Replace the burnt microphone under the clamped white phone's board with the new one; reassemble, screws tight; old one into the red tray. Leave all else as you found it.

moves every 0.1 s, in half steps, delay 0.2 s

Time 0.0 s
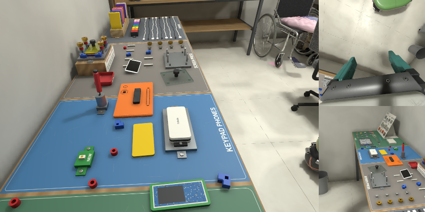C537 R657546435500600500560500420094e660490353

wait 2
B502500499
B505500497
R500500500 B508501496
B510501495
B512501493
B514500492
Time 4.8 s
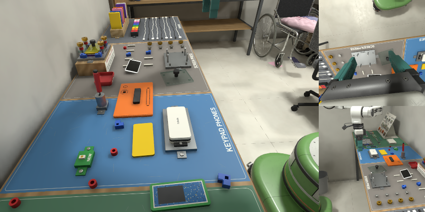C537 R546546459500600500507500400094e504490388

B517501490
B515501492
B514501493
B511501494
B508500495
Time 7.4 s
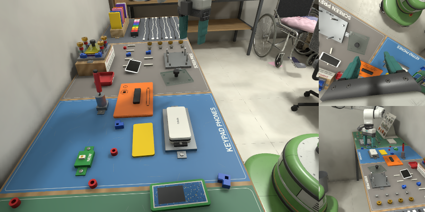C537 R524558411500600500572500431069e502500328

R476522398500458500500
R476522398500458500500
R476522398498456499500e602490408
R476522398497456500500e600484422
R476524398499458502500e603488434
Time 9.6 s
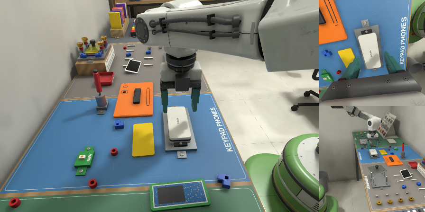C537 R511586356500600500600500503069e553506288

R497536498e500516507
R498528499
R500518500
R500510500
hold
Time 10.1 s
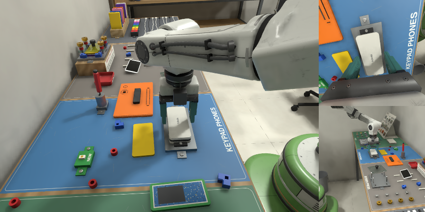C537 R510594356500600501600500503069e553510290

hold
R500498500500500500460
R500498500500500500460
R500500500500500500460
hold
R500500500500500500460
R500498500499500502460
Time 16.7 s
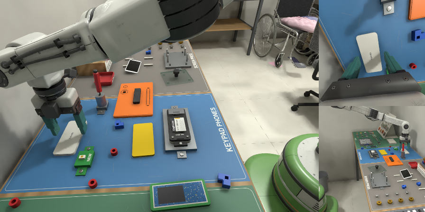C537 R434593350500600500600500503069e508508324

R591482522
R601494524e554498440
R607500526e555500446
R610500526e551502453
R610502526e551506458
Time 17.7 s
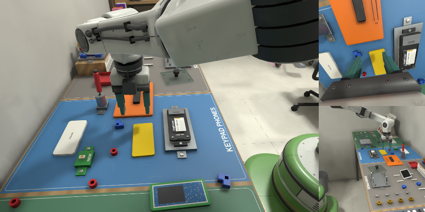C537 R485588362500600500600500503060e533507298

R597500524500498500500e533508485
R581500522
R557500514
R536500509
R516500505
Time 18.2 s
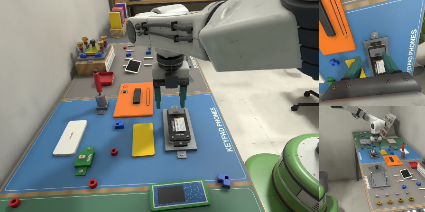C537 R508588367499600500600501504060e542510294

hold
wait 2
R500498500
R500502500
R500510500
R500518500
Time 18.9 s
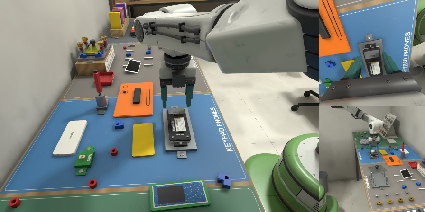C537 R510588368500600500600500504060e543510294

R500526500
R500526500
R500522500
R500514500
hold
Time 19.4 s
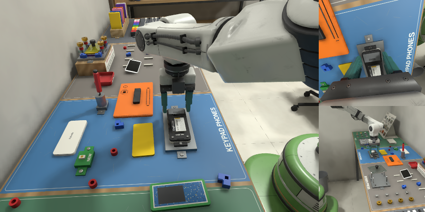C537 R510594368500600500600500504060e543514295

hold
R500498500500500500460
R500498500500500500460
R500500500500500500460
Re496494499
R500500500500500500460
R500498500500500500460
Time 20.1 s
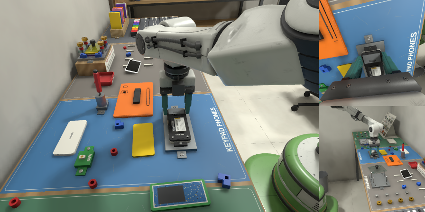C537 R510595368500600500600500504049e543514295

R500498500500500500490
R500498500500500500490
R500498500500500500490
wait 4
R500492500
R500486500
R500478500
R500478500
R501478498
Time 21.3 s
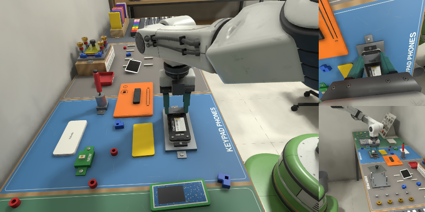C537 R510593368500600500600500504048e543512295

R503480500
R500488500
hold
R500500500
hold
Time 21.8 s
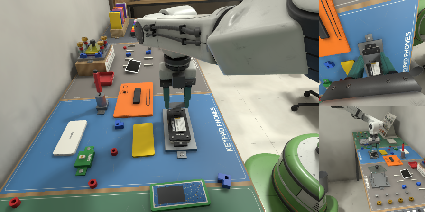C537 R510589367500600500600500504048e543511294

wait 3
R500500500
hold
hold
R500500510
R499500522
R498500540e468514524
R499500556e455520534
R499502569e449528547
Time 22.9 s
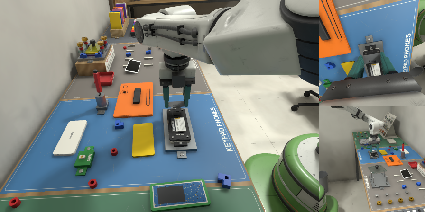C537 R509589370500600500600500504048e540513297

R498508573e464550553
R497524558e490562547
R500538534e507556535
R499544514e520546520
R499544504e531544512
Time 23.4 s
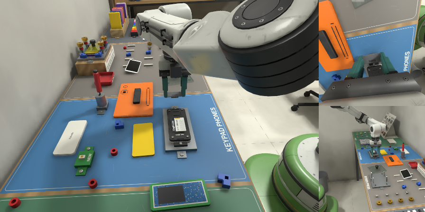C537 R509593386500600500600500504048e533525308

R500532500e526532509
R500520500500500500512
R500510500
hold
hold
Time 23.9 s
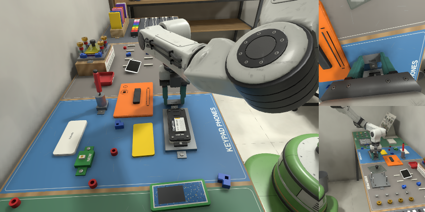C537 R509601387500600500600500504048e537531310

hold
hold
hold
hold
R500488500
R501474498
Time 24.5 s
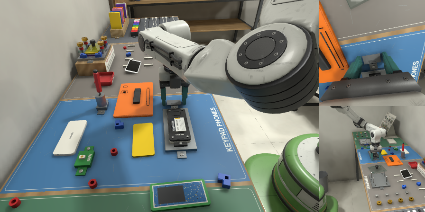C537 R509602387500600500600500504060e538531310

R500452490
R499440477500500500488
R501448451e518460459
R504466426e540454442
R505484405e563452434
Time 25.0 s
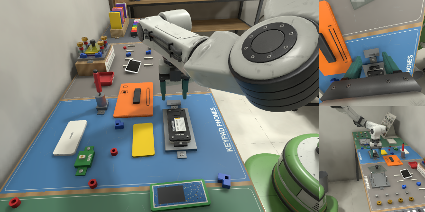C537 R509591384500600500600500504060e539526305

R504494396e574454436
R504498399e572456446
R504500414e562462459
R503500438
R503500462
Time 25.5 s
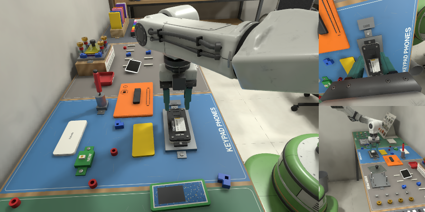C537 R510588360500600500600500504048e556514290

R500500483
hold
hold
hold
R500506500
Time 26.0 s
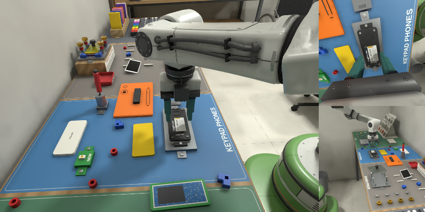C537 R510588352500600500600500504048e560512288

R500514500
R500522500
R500524500
R502522501
R502518501
hold
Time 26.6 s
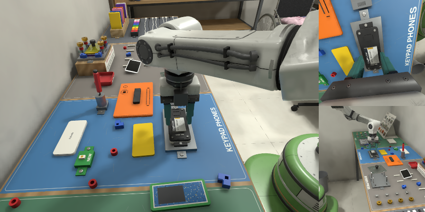C537 R510593352500600500600500504048e560515290

hold
hold
R500500500500500500492
hold
R499500502500500500492
hold
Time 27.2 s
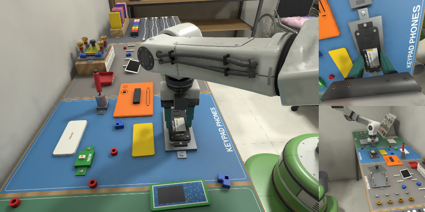C537 R510595352500600500600500504045e561516290

R500498500500500500492
hold
R500498500500500500492
R500500500
hold
hold
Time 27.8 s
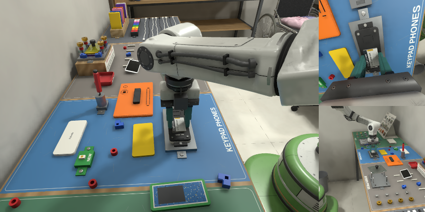C537 R510595353500600500600500504037e560516290

R500500500500500500492
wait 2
R500494500
R500488500
R500480500
R500480500
R502478501e495484494
R502480501
hold
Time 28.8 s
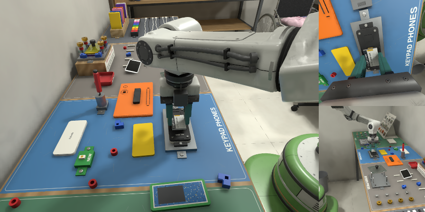C537 R510591352500600500600500504037e560513289

hold
hold
R505498489
R511498475
R523500452
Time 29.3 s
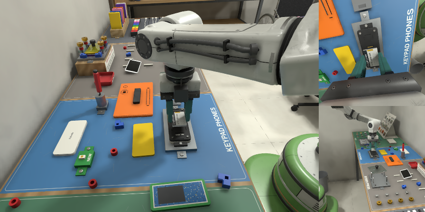C537 R510589352500600500600500504037e560512288

R532500432
R543500415e584456473
R546502407
R539512420
R528526441
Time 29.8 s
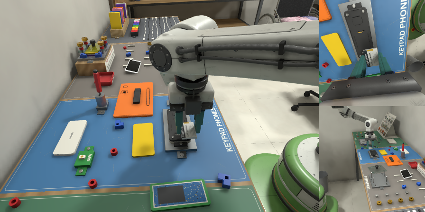C537 R518589336500600500600500504037e579504283

R516542467
R507550488
R501542498
R500528500500500500511
R500512500
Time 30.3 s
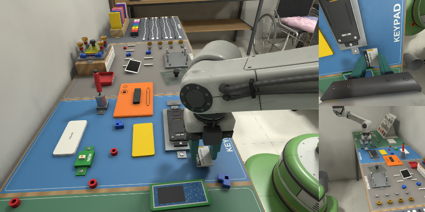C537 R523599325500600500600500504037e586506284

hold
hold
hold
hold
hold
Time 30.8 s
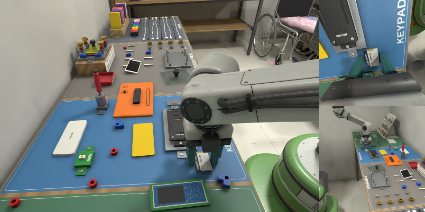C537 R523601325500600500600500504048e586507284

hold
R500490500e495488496
R499476502
R495458506500504500500
R488444513500510500497
R473444530500524500500
R456454550500536500500
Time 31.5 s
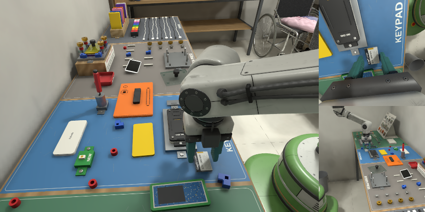C537 R522595326500600500600500502048e584503282

R443466565500546500500e400484501
R437474573500554500500
R434478573500556500500
R433478575500556500500
R433480575500556500500
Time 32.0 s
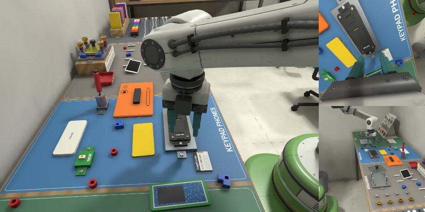C537 R509585341500600500593500464045e559499284

R433478575500556500500e394488539
R434478573500554500500e397482546
R434478573500554503500e402480552
R434480576502556501500
R433478575500556500500
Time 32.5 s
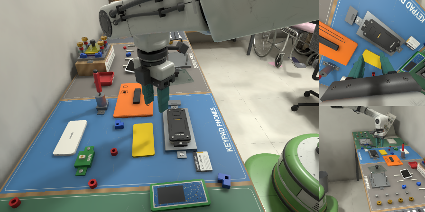C537 R492579360501600500565499424045e531496295

R431478574500554500500
R428480571502552501500
R421482561502546501500
R415486549499538502500e443488565
R416490533499526502500e454488556
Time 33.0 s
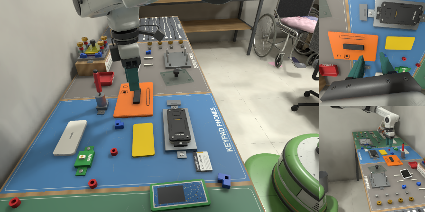C537 R473574379501600500521500402045e512494312

R425494517500516500500e468496544
R446496505e483502527
R467498501e492502514
R486500499e496498505
R496500499
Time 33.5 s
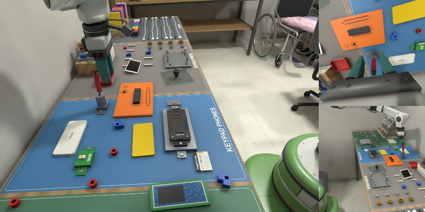C537 R455572386501600500504500400045e504492323

hold
hold
hold
R494510498499500502487
R486522499498500503500
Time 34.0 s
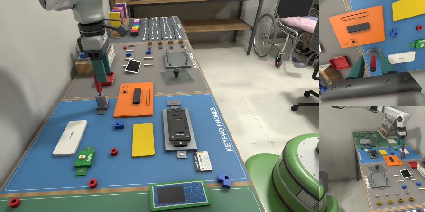C537 R454572385500600500504500400045e503492323

R476538499496500505500
R470546498495502506500
R474542498
R483530500498500503500
hold
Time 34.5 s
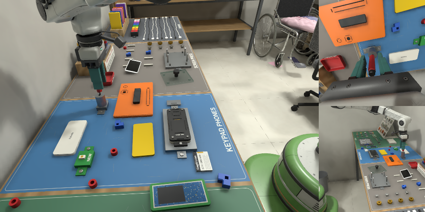C537 R448581385497600497503497400032e502497328

R498504499
hold
R500500500500500500468
hold
R502498501
hold
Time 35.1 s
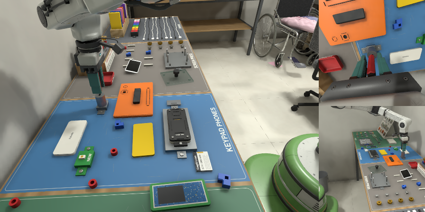C537 R447583385496600496503496400032e502498329

hold
hold
hold
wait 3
R498492499503500500500
R498482499504500498500
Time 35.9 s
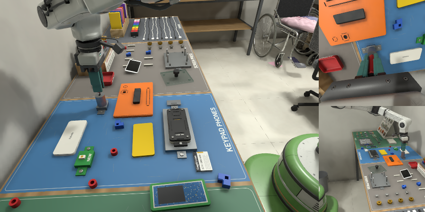C537 R447583385496600496503496400015e502498329

R497470498504500495500
R497462498505500494500e498480496
R497454498e498472493
R501450498
R502460501
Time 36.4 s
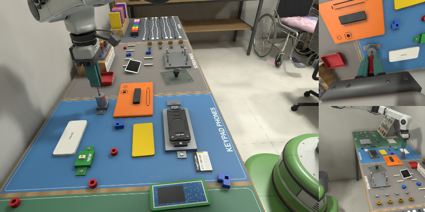C537 R446575384500600500503500400015e502494327

R500472500
R500486500
hold
hold
hold
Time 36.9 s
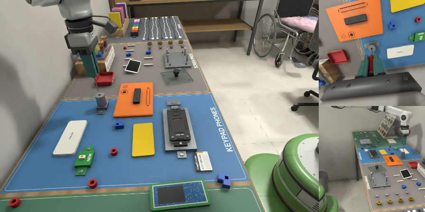C537 R446569384500600500503500400015e502491326

R506500499500508500500
R512500497500520500500
R524500495500540500500
R533500492500558500500e511490478
R545498489500574500500e517488470
R551498488500586500500e519486467
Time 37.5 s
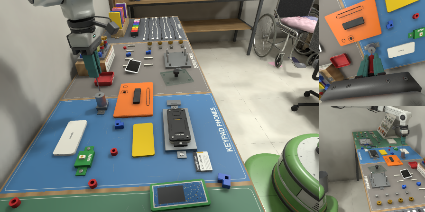C537 R450569384500600500483500402015e503491323

R554500487501592498500
R554500487500594497500
R552498486498594499500e521490471
R552498486500592500500e521484471
R552498486500590500500e520480473
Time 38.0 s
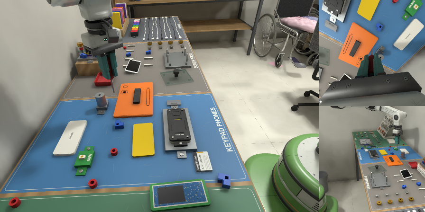C537 R463569380500600500418500443015e509488314

R551500488500586500500e521488475
R545500489500576500500e519490477
R541502491500568500500e518494479
R545502489500572500500e527514473
R554502487498580499500e531520471
